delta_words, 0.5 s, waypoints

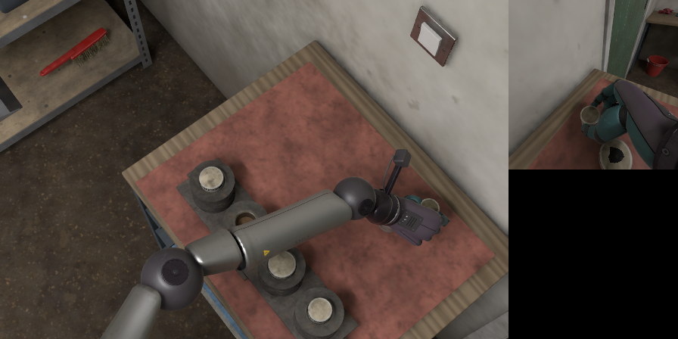R 340 1279 462, 36 80 47, 79 0 -61, 20, tips 15 21 124, 15 70 125, 7 43 70, -10 40 62, -21 40 55. Camera 1329, -1 92 39, 100 1 0

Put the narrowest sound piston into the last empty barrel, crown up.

R left 70 up 82 near 7 tipaway 0 close 14t501519496i502481495m500500496r500500496l500501496
